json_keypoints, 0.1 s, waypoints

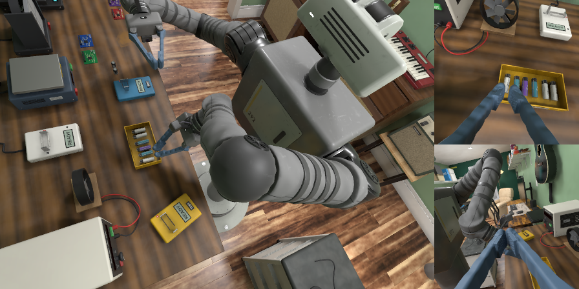R 306 -288 278, 15 99 -7, 99 -15 -4, 0. L 375 -123 68, 67 -10 -74, -14 -99 0, 7. Camera 498 155 782, -39 -27 -88, -84 49 22
{"right": {"points": [287.9, -406.4, 286.7, 296.1, -286.5, 278.7, 315.9, -289.6, 277.8]}, "left": {"points": [295.1, -111.1, 156.6, 373.4, -136.3, 68.2, 377.3, -109.6, 68.2]}}

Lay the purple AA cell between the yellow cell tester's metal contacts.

{"right": {"points": [288.1, -406.5, 286.1, 296.2, -286.7, 278.3, 315.9, -289.7, 277.3]}, "left": {"points": [321.4, -153.0, 140.2, 399.4, -179.5, 51.8, 403.6, -151.4, 51.7]}}
